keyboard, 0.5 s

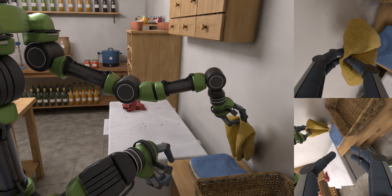R 63 384 507, 57 63 53, -31 76 -57, 34, tips 0 -26 146, 12 25 146, -12 25 147. L 403 372 816, 81 56 16, -55 83 -10, 0, tips 0 9 144, 12 -4 147, -12 -6 146. Base. Camera 1484, 0 32 95, 100 -1 0

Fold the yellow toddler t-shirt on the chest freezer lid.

L> a32 r2 w43 e1 j1
